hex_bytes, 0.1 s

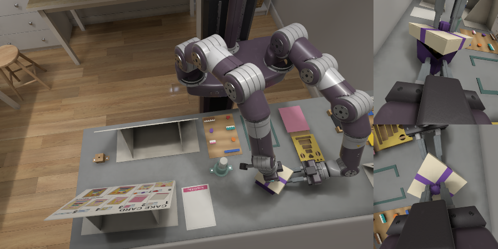R 305 884 231, 41 91 2, 6 -1 -100, 24. L 383 942 233, -89 45 -5, -7 -2 100, 28. Base. Camera 1005, -5 88 47, 100 5 0

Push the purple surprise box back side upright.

80A8038098047D6802FFF800800800800800800B36800800800
